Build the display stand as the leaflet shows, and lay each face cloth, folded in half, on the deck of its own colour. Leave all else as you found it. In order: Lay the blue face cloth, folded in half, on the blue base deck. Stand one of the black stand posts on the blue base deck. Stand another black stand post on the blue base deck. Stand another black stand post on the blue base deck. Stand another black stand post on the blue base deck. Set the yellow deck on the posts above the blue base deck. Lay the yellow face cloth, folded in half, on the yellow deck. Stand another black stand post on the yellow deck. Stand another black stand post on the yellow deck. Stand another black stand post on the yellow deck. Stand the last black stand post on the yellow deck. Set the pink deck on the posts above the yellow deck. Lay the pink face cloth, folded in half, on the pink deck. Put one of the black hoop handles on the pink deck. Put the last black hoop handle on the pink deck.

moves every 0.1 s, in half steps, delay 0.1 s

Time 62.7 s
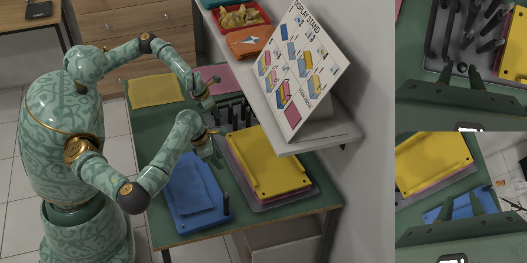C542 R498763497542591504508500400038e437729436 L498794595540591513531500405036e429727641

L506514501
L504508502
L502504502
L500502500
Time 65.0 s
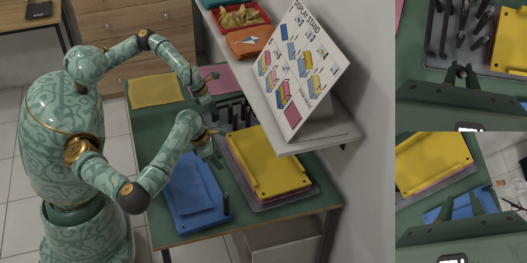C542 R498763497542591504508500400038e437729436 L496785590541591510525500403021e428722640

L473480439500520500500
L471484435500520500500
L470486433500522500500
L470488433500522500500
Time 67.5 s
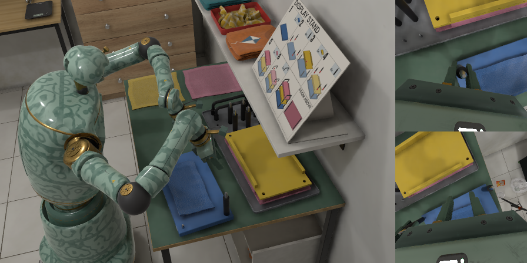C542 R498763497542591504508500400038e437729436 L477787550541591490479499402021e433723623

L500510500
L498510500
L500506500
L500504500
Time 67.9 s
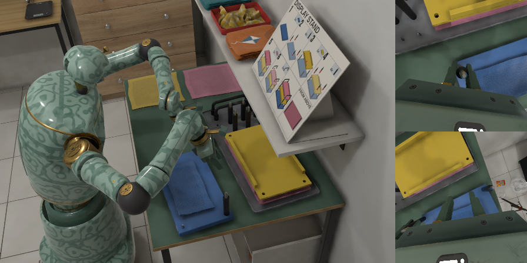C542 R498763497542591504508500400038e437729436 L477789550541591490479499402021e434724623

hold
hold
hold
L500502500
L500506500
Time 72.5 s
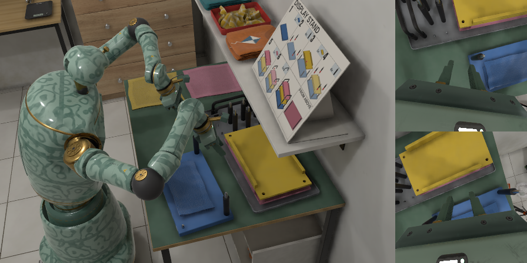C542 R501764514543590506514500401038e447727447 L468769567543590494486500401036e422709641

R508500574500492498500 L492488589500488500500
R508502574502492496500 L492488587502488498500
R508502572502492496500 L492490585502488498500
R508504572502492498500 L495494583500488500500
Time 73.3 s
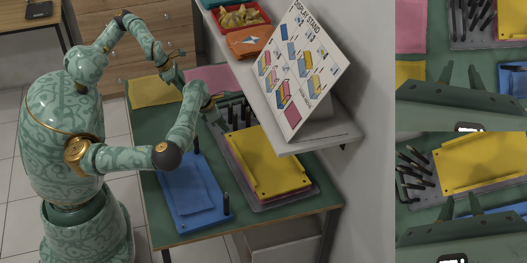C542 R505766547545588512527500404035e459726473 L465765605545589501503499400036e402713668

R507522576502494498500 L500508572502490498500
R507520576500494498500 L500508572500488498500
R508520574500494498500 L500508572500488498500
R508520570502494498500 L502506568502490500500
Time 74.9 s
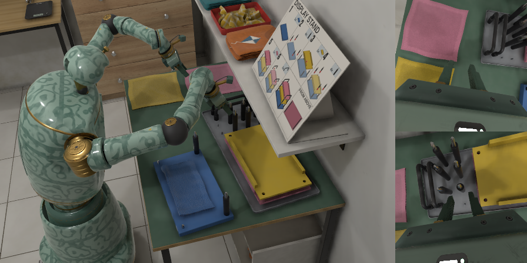C542 R509777584545588518536500407035e462732506 L466769641547588511522500402036e385725682

R508520503
R515526504500500498500
R517530506
R517532506
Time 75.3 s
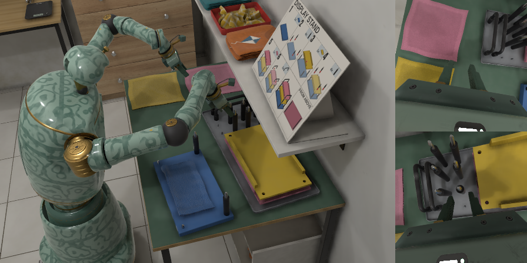C542 R511781585545587518536500407035e462734507 L466769641547588511522500402036e385725682

R517532506
R517532506
R515530506
R513528505500498500500
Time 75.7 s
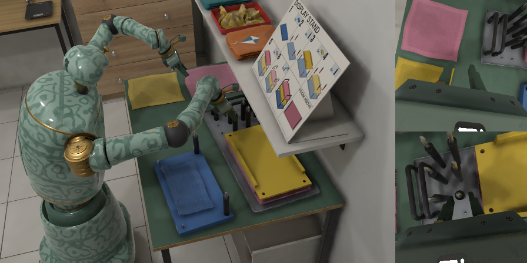C542 R515788587545587518536500407035e462739510 L466769641547588511522500402036e385725682

R512520503
R508516503
R504510504
R502504502
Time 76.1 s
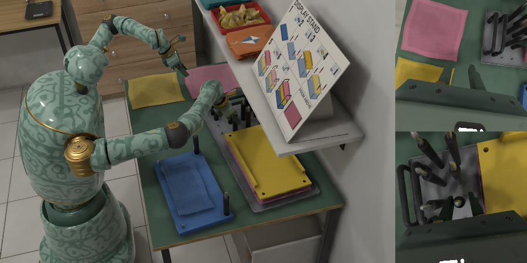C542 R518794588545587518537500407035e461743513 L466769641547588511522500402036e385725682

R500502500
hold
hold
hold
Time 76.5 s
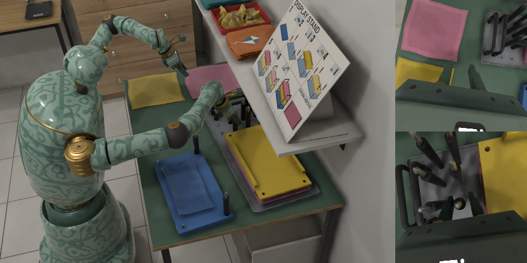C542 R519795588545587518537500407035e461744513 L466769641547588511522500402036e385725682

R500498500500500498465
hold
hold
R498498498
hold
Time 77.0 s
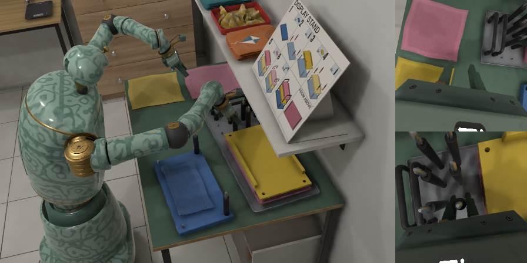C542 R519795588546587518537499407021e461744513 L466769641547588511522500402036e385725682

hold
hold
R498494500
R498488500
R498482498
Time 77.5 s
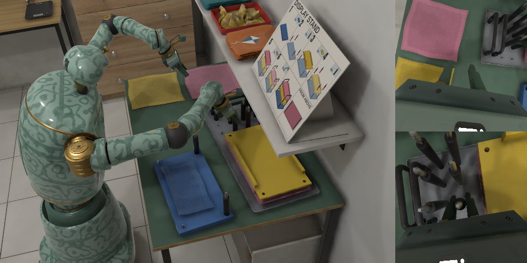C542 R519795588546587518537499407021e461743513 L466769641547588511522500402036e385725682

R496474496
R489468493
R481464492500502500500
R473462489500504500500
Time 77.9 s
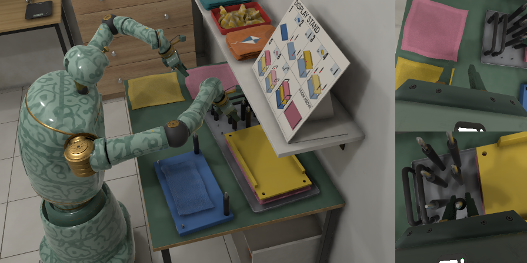C542 R518790587546587518537499407021e462740512 L466769641547588511522500402036e385725682

R466460484500504500500e503478473
R463458474500508502500
R462458464500512502500
R463460454500514500500
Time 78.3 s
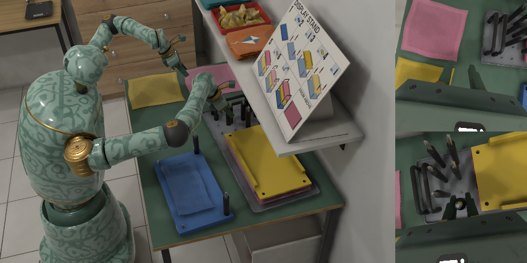C542 R511781584547587516533500406021e462734506 L466769641547588511522500402036e385724682

R461462442500516500500
R462464434500520502500
R468470427498522502500
R475480418498524502500
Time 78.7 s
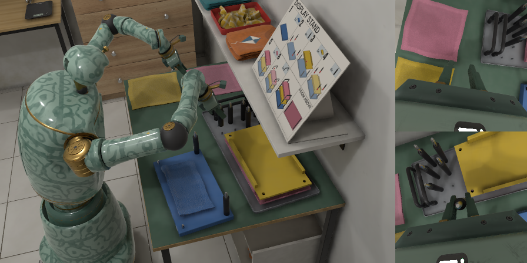C542 R503773571548587511521500402021e462727494 L466769641547588510522500402036e385724682

R484490409500528502500
R489496403500530502500
R491498400498530500500e486496431
R489500399498532500500e484500433
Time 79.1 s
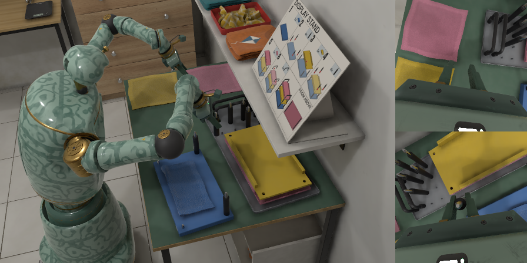C542 R499770552549587501502501400021e460723480 L466769641547588510522500402036e385724682

R483500401498532500500
R475502404498530502500
R465504407500530502500
R461504406500530500500
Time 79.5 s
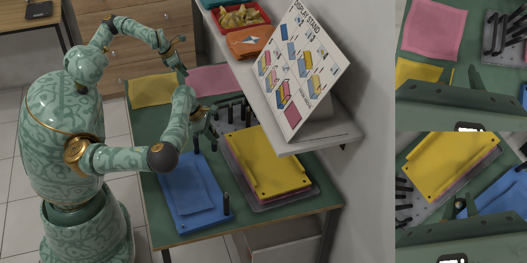C542 R495771531548587490479500402021e455722465 L466769641547588510522500402036e385725682

R459504406498530500500
R457504408498530502500
R458504410500530502500
R458506410500530500500
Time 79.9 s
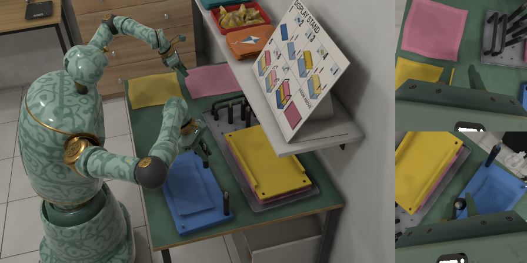C542 R487772510545587479458500409021e448722450 L466769641547588510522500402036e385725682

R458506410498530500500
R460508412498530502500
R462510416498526502500
R467514419498524500500
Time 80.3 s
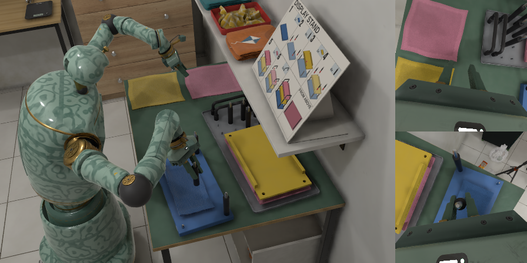C542 R478773491539587470439500421021e437725437 L466769641547588510522500402036e385725682

R469516425498522500500
R472516429498520500500
R472516433498520500500
R475514442498518500500
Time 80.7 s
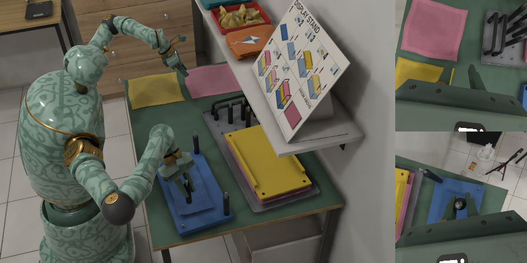C542 R471776474534587464427500432021e425731427 L466769641547588510522500402036e385725682

R480512452498514500500
R486508461498510500500
R488506469498508500500
R490504479500506500500
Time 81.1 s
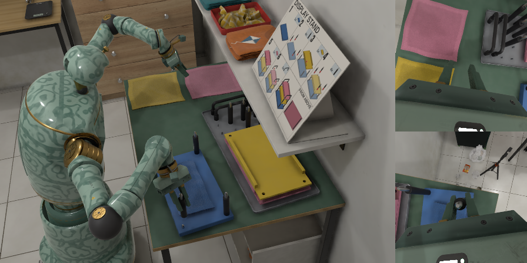C542 R467779463530587460420500440021e417737421 L466769641547588511522500402036e385725682

R493502489500504500500
hold
hold
R500502498
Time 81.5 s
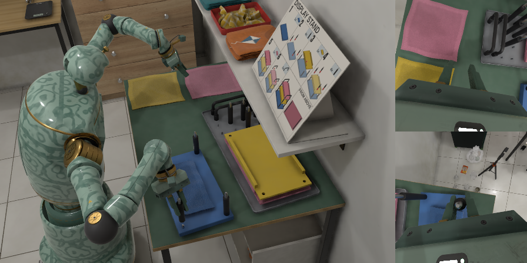C542 R465780460528587459418499443021e414739420 L466769641547588511522500402036e385725682

R500506498
R500510498
R498512498
R498514496
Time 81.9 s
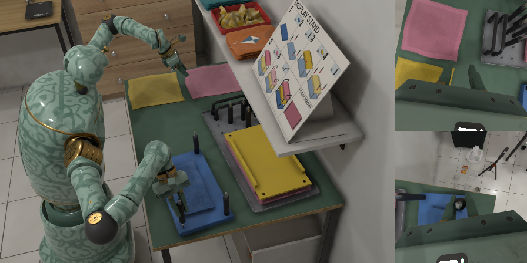C542 R466782460528587458418499443021e414740420 L466769641547588511522500402036e385725682

R500514496502500500500
R500512498
R498510500
R498510500
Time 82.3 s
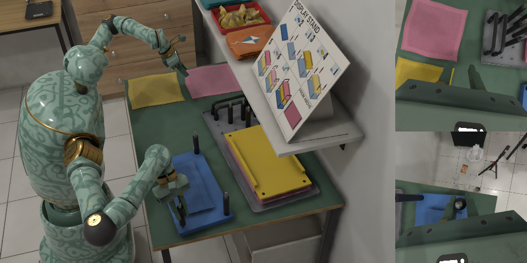C542 R466785459528587459418500443021e413741419 L466769641547588511522500402036e385725682

R498508500
R500508500
R500508500
R498506498
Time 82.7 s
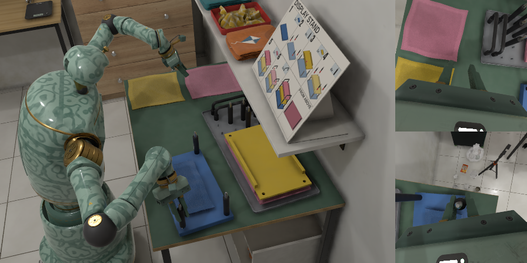C542 R466787459528587459418500443021e413742419 L466769641547588511522500402036e385725682

R500504498
hold
hold
R500502498
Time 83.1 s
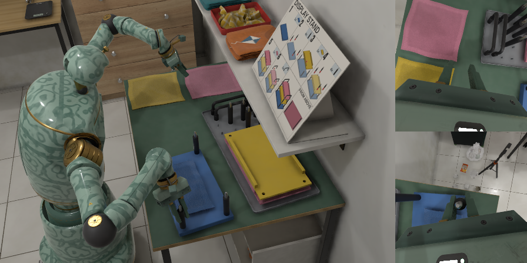C542 R466788459528587460418500443021e413742419 L466769641547588511522500402036e385725682

R500506498
R500508498
R500508498
R500508498
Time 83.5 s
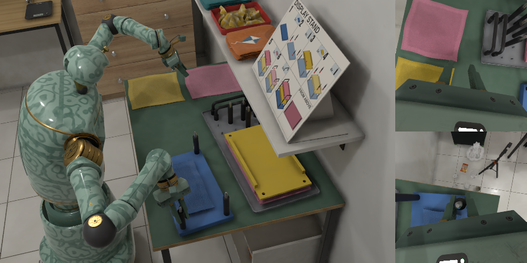C542 R466790459528587460418500443021e412743419 L466769641547588511522500402036e385725682

R500508498
R500506498
R500506498
hold
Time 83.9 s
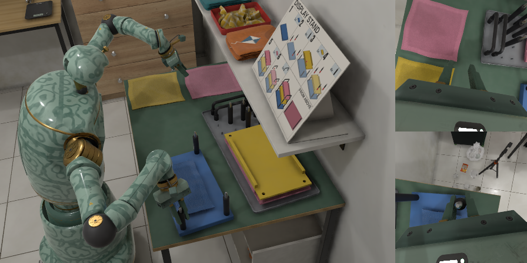C542 R466790459528587459418500443021e413743419 L466769641547588511522500402036e385725682

hold
R500504498
R500500498500500500514
hold
hold
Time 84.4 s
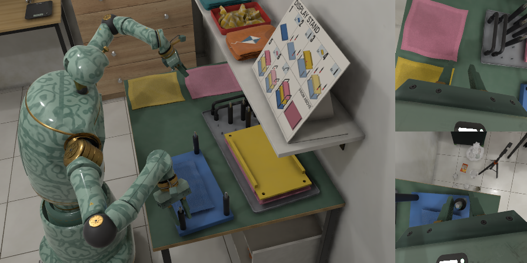C542 R466791459528587459418500443035e413743419 L466769641547588511522500402036e385725682

hold
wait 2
R496492502 L502500496
R494484505 L507500491
R493474509 L514502484
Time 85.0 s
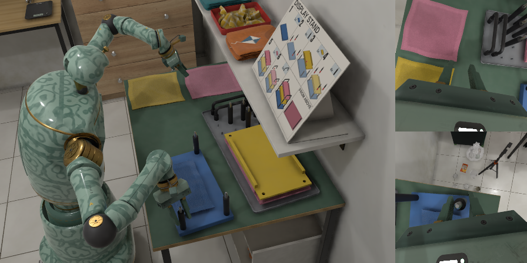C542 R465790459528587459418500443035e413743419 L466769641547588511522500402036e385724682

R491464513 L520504478
R490454515 L523504471500498500500
R488448517 L526504467
R488446517 L526506467500498498500
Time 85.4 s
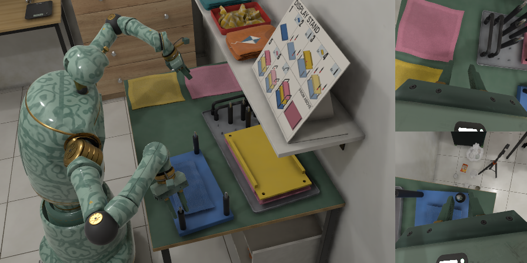C542 R464784461528587459418500443035e415740420 L470770637547588511522500402036e391723679

R490448519 L526506467500498498500
R499456526504502502500 L528504467500498500500
R510466533513502505503 L528502467500498500500
R521478542521504510500 L530500464
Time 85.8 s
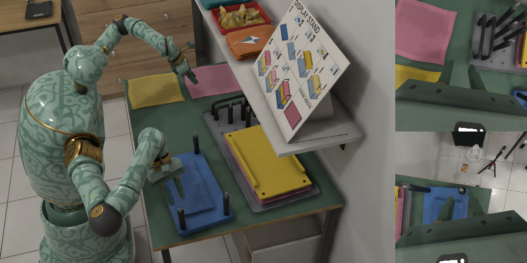C542 R462771467528587460418500443035e419734422 L477772628546588512524500403036e400721673

R530486549527506511505 L528500465500498498500
R536490552530506513500 L528500465
R538490554532506513500 L528500467500498500500
R538490554531506511500 L528500467
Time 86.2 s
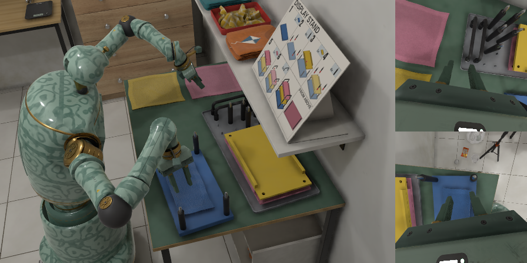C542 R468768477518595477415503447040e426730427 L484772621546588513525500403036e408720666

R536490554531506511504 L528500465500498498500
R536492554532506513500 L528500465500498498500
R538494554532506513500e526498519 L528500467500498500500
R542504552531506511500 L527502469
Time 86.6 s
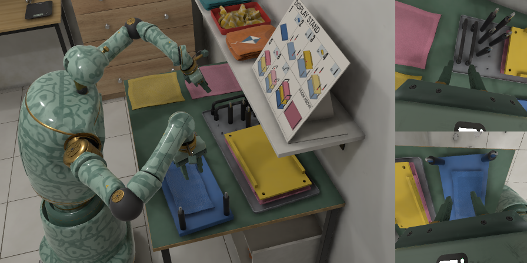C542 R476765490508600499412507452044e433730432 L490773613546588513527500404036e416719659

R542514550533506508500 L521502473500498498500
R544526549533504506500 L519504476
R546532549533502506500 L520508478
R546536547533504506500 L518508478498498500500
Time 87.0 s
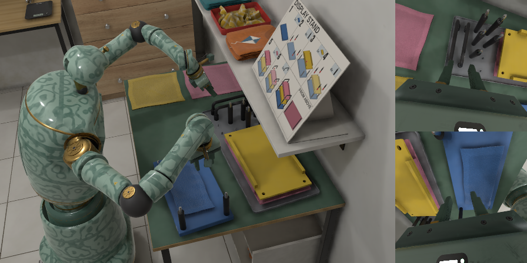C542 R486768501500597523410510458044e439733436 L496774607546588514529500404036e421720652

R546538547533504506500 L518508478
R545536545533502506500 L518508478
R545536545533502506500 L516508478
R543534543531504507500 L516506480500498500500
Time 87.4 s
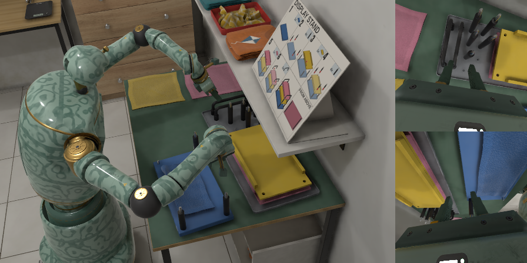C542 R496776512495588546408514462044e444740441 L500776602546588514530500404036e425721646

R539530538527504507500 L514506482
R532524531523504503500 L510504485
R523520524518502502500 L509504489
R514512517512500503500 L505502491
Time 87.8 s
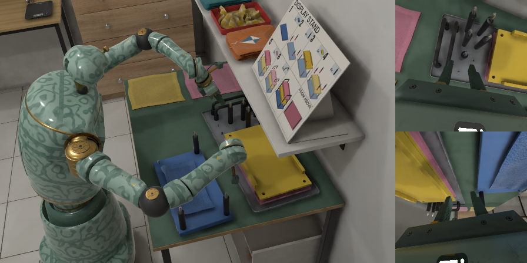C542 R505782521492576564407516468044e449748446 L504778598545588514530500405036e428723641

R509508509506502501500 L502500496
R504502504
hold
hold
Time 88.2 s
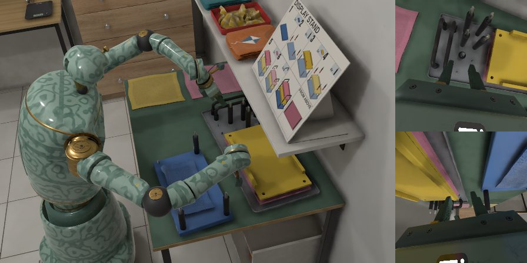C542 R507784523491572569406517470044e450750448 L505778597545588514530500405036e428723640

hold
L502502500
L504508502
L508516503e504506496
L513522505
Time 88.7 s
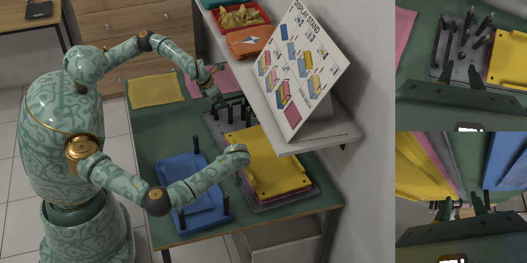C542 R507784524491572568406517470044e450750448 L505779597545588514530500405036e429724640

L513526505502498498500
L513528505
L515526504
L515526504
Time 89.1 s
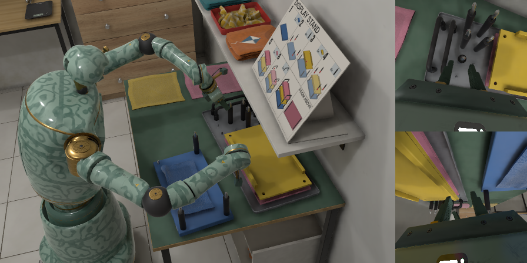C542 R507784523491572568406517470044e450750448 L508785598546588515531500405036e430727638

L515526504
L515528504
L513526505
L511522505
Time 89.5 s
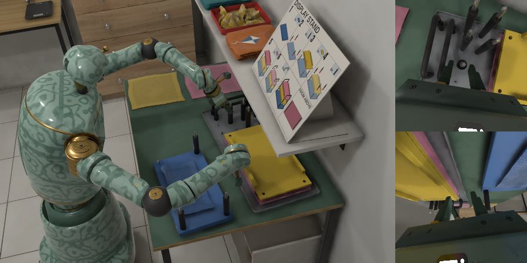C542 R507784524491572568406517470044e450750448 L512792599546588515531500405036e432732637

L508516503
L508512503
L504510502
L502506500
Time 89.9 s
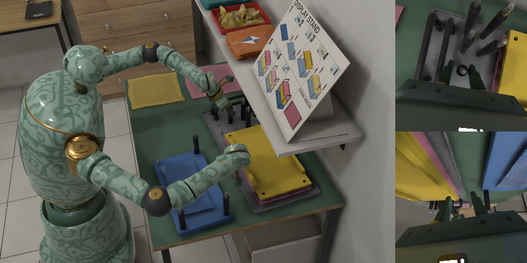C542 R507784524491572568406517470044e450750448 L514796600546587515531500405036e433735636

L500500500
hold
hold
L498498500500500500464
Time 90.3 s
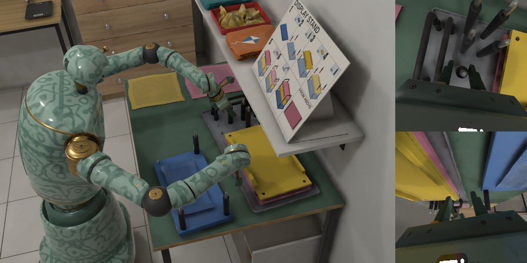C542 R507784524491572568406517470044e450750448 L515797600546587515531500405036e433736635

hold
hold
L500498500
hold
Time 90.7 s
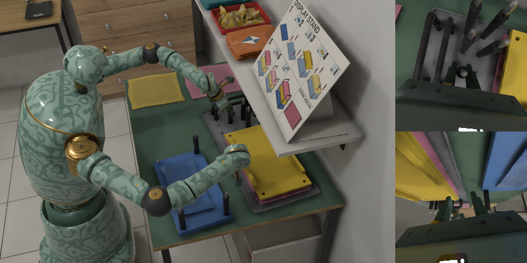C542 R507784524491572568406517470044e450750448 L515797600546587515531500405021e433736635

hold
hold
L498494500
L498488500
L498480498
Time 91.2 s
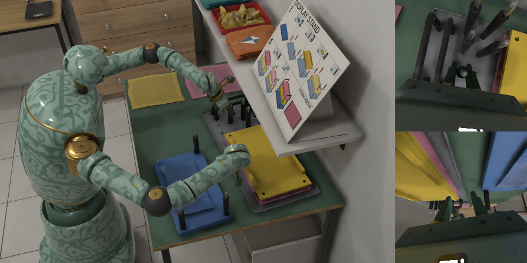C542 R507784524491572568406517470044e450750448 L515796600546587515531500405021e433736635

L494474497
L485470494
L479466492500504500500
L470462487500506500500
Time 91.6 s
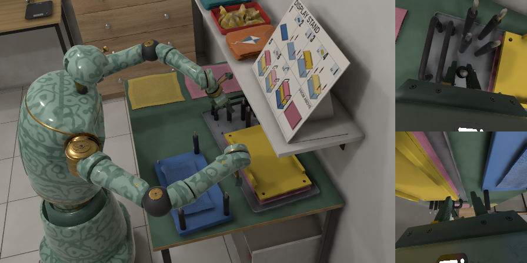C542 R507784524491572568406517470044e450750448 L513791599546587515531500405022e432733636

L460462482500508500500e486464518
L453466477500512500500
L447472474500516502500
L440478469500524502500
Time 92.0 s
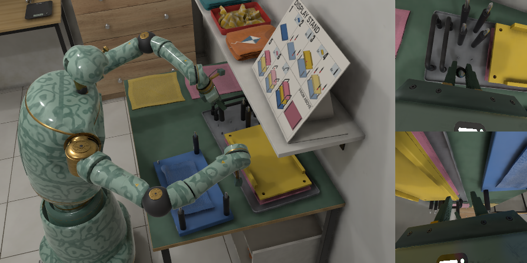C542 R507784523491572568406517470044e450750448 L504783595548587511523500403020e429726640

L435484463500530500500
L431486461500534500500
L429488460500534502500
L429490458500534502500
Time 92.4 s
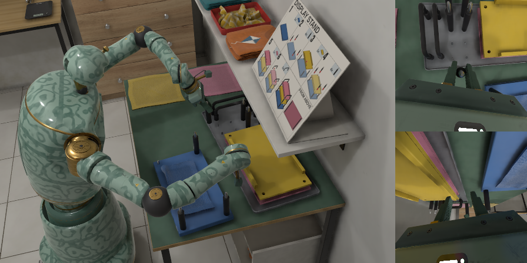C542 R507784524491572568406517470044e450750448 L489780587549587500500500400020e425723647

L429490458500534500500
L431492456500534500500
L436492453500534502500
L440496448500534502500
